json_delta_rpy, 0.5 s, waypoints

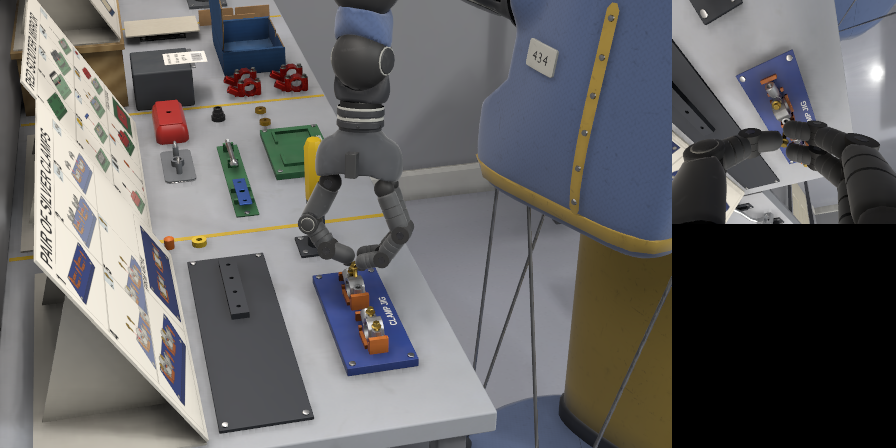R 553 16 75, 19 18 -97, -64 77 2, 2, tips 0 -13 159, 15 8 159, -15 13 161. Base. Camera 1287 977 813, -52 -70 -49, -80 60 -2

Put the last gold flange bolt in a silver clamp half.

{"arm": {"position": {"x": -6.6, "y": -1.2, "z": -12.4}, "rotation": {"roll": -0.1, "pitch": -2.9, "yaw": 2.2}, "grip": 0.00, "thumb": {"thumb_x": 0.0, "thumb_y": 2.0, "thumb_z": -1.1}, "index": {"index_x": 0.0, "index_y": 0.1, "index_z": -0.1}, "middle": {"middle_x": 0.0, "middle_y": -3.9, "middle_z": -2.1}}}
